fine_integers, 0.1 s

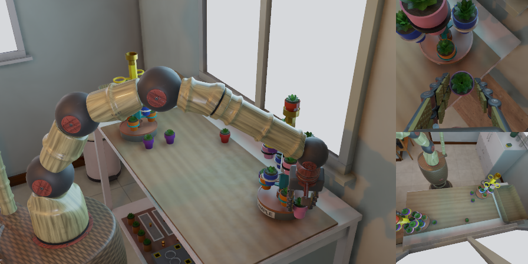R 517 -546 151, 36 18 -92, 47 -88 1, 47. Base. Camera -464 -925 992, 68 54 -50, 61 -79 -2
51741,-54561,15068,-29005,-7283,-6142,4655,0,0,0

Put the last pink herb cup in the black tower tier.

48223,-48963,15371,-29033,-7406,-5662,4440,-7,-4,-3
